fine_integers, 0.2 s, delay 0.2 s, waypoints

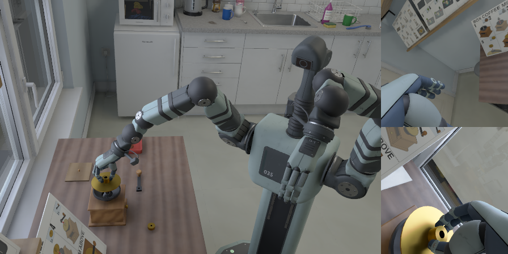R 450 -512 177, 0 -2 -100, 75 -66 1, 17, tips 13 25 104, 20 54 105, 5 55 105, -8 36 47. L 452 109 505, 0 0 -100, -100 0 0, 81, tips 13 10 103, 18 -89 104, 3 -89 105, -11 -90 102. Base. Camera 1088 230 1023, -71 -45 -54, -57 82 7
45006,-51152,17666,28451,12940,-187,1666,1296,2500,10399,2010,5397,10507,522,5455,10503,-843,3581,4676,45183,10904,50487,22213,-22211,-39,8060,1262,1030,10332,1774,-8901,10427,338,-8950,10526,-1055,-9013,10209,0,0,0

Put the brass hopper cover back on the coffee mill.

45006,-51152,16666,28480,12960,-283,251,1420,4210,9862,1893,4512,10270,498,4634,10144,-839,3544,4751,45145,10908,50429,22212,-22214,-13,8060,1262,1030,10332,1774,-8901,10427,338,-8950,10526,-1055,-9013,10209,-5,9,-4
